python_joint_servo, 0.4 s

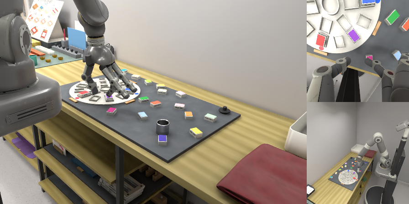R joints -42 21 -29 135 9 29 68, 434 87 89, 6 -4 -100, 27 -96 6, 39, tips 0 -32 175, 30 122 160, 0 30 178, -30 122 160. Torso joints 780. Base. Camera -212 -668 492, 72 56 -41, 63 -77 4
arm.servo_j([-0.731, 0.365, -0.500, 2.357, 0.156, 0.499, 1.181])
arm.gripper.move(0.039)
arm.move_thumb(0.000, -0.032, 0.175)
arm.move_index(0.030, 0.122, 0.160)
arm.move_middle(0.000, 0.030, 0.178)
arm.move_ring(-0.030, 0.122, 0.160)
torso.move(0.780)
base.move(0.000, 0.000, 0.000)

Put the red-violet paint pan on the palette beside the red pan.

arm.servo_j([-0.504, 0.379, -0.406, 2.408, 0.202, 0.398, 0.896])
arm.move_index(0.030, 0.125, 0.157)
arm.move_ring(-0.030, 0.125, 0.157)
